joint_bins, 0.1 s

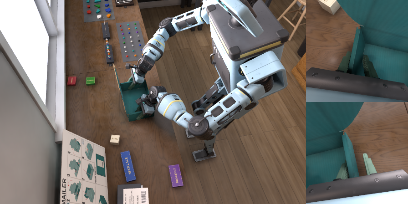R joints 69 28 -72 91 28 -71 61, 577 -136 33, 53 1 -85, 4 -100 1, 34. L joints 77 22 -85 90 29 -75 78, 563 89 34, 53 4 -84, 6 -100 -1, 34. Torso joints 469. Base. Camera 662 831 1252, -14 -55 -82, -98 20 3

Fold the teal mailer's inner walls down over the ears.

129 124 127 125 125 123 130 44 128 130 128 128 127 126 127 56 128 128 128 128
